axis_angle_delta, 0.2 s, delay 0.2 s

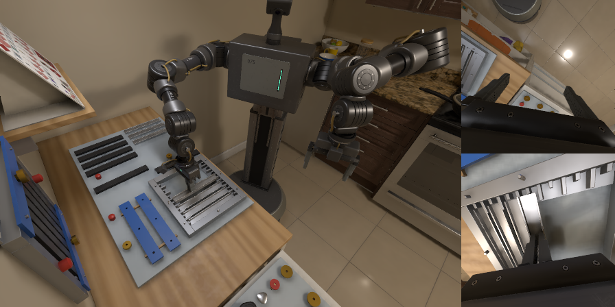R 620 -100 903, 7 15 -99, -42 -89 -16, 4. L 518 345 1119, 0 0 -100, 0 100 0, 110. Base. Camera 1106 262 1621, -69 -28 -66, -41 91 4

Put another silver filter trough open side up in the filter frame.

right position: -0.1 -0.2 -0.9; rotation: -0.87 0.47 -0.15 1.9; gripper: 0.9
left position: 0.0 0.0 0.0
base: 0.0 0.0 0.0
